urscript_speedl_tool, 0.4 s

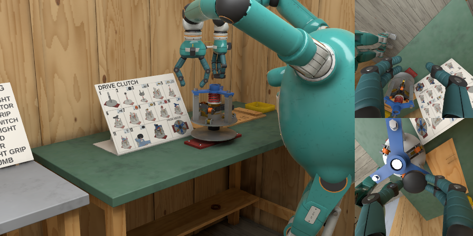R 180 318 1889, 0 100 2, -22 -2 97, 44, tips 0 -30 145, 12 31 146, -12 31 146. L 51 287 1528, -1 100 1, -100 -1 9, 50, tips 0 34 145, 12 -33 147, -12 -33 146. Base. Camera 604, 0 26 96, 100 1 0

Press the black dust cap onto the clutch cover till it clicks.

speedl(in_tool([0.076, -0.091, 0.022, 0.00, 0.00, 0.01]), a=5) # right
rq_move(197) # right
set_thumb([0.000, 0.000, 0.000]) # right
set_index([0.000, 0.000, 0.000]) # right
set_middle([0.000, 0.000, 0.000]) # right
speedl(in_tool([0.000, 0.000, 0.000, 0.00, 0.00, 0.00]), a=5) # left
rq_move(154) # left
set_thumb([0.000, 0.000, 0.000]) # left
set_index([0.000, 0.000, 0.000]) # left
set_middle([0.000, 0.000, 0.000]) # left
set_base([0.000, 0.000, 0.000])
